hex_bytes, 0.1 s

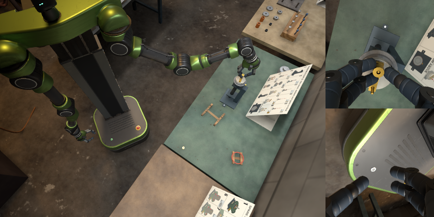R -644 1638 464, 47 84 26, 22 -40 89, 29, tips 0 -24 145, 12 23 147, -12 23 146. L 477 1019 667, 0 100 0, 95 -1 -31, 8, tips 0 14 145, 12 -14 147, -12 -8 148. Base. Camera 2042, -2 92 40, 100 2 0

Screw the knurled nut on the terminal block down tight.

800800800800800800C558008008008008008008008008007FE8047FB7F67FD9D2FFF8007EA7F1800800800800800800800800800
